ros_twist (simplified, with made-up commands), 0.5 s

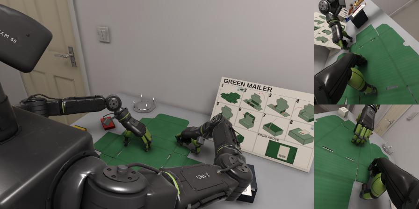R 595 -152 832, 3 13 -99, 24 96 13, 28, tips 16 17 107, 16 77 108, 6 44 75, -10 40 66, -21 39 60. L 509 52 839, -1 4 -100, -18 98 4, 85, tips 15 3 125, 21 -97 125, 5 -97 125, -12 -98 122, -28 -98 105. Base. Camera -121 -380 1488, 77 40 -50, 45 -89 -1

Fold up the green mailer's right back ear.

right_twist: {linear: {x: -0.001, y: 0.002, z: 0.001}, angular: {x: 0.00, y: 0.00, z: 0.00}}
right_gripper: {position: 0.028}
right_thumb: {thumb_x: 0.000, thumb_y: 0.000, thumb_z: 0.000}
right_index: {index_x: 0.000, index_y: 0.000, index_z: 0.000}
right_middle: {middle_x: 0.000, middle_y: 0.000, middle_z: 0.000}
right_ring: {ring_x: 0.000, ring_y: 0.000, ring_z: 0.000}
right_little: {little_x: 0.000, little_y: 0.000, little_z: 0.000}
left_twist: {linear: {x: -0.002, y: 0.000, z: -0.018}, angular: {x: 0.00, y: 0.00, z: 0.00}}
left_gripper: {position: 0.085}
left_thumb: {thumb_x: 0.000, thumb_y: 0.000, thumb_z: 0.000}
left_index: {index_x: 0.000, index_y: 0.000, index_z: 0.000}
left_middle: {middle_x: 0.000, middle_y: 0.000, middle_z: 0.000}
left_ring: {ring_x: 0.000, ring_y: 0.000, ring_z: 0.000}
left_little: {little_x: 0.000, little_y: 0.000, little_z: 0.000}
cmd_vel: {linear: {x: 0.000, y: 0.000}, angular: {z: 0.000}}
